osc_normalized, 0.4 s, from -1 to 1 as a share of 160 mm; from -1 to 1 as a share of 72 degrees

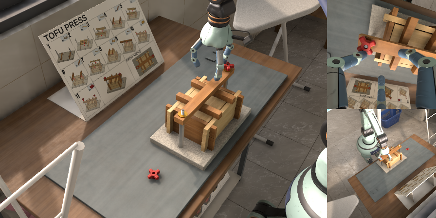R 383 -68 182, 0 1 -100, 27 96 1, 77, tips 0 -43 146, 42 24 147, -42 24 147. Base. Camera -28 767 848, 43 -60 -68, -81 -59 1

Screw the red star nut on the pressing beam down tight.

[-0.281, 0.007, -0.001, 0.003, -0.002, 0.230, -0.14, 0.000, -0.025, 0.004, 0.000, 0.000, 0.000, 0.000, 0.000, 0.000, 0.000, 0.000, 0.000]
